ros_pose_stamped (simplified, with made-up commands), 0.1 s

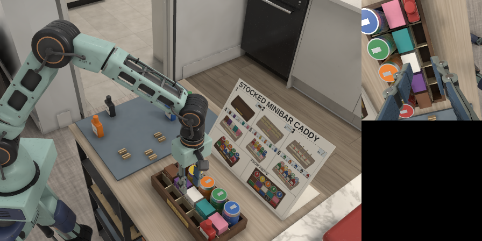R 561 -3 1056, 1 0 -100, -80 -60 0, 36. Base. Camera 541 -671 1909, -1 74 -67, 100 4 2
pose: {position: {x: 0.5607, y: -0.0034, z: 1.0557}, orientation: {x: 0.895, y: -0.446, z: 0.004, w: 0.000}}
gripper: {position: 0.0361}
base: {forward: 0.0000, left: 0.0000, turn_left: 0.000}

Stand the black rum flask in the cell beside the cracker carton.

pose: {position: {x: 0.5289, y: 0.0424, z: 1.0527}, orientation: {x: 0.894, y: -0.447, z: 0.000, w: 0.001}}
base: {forward: -0.0001, left: 0.0000, turn_left: 0.000}
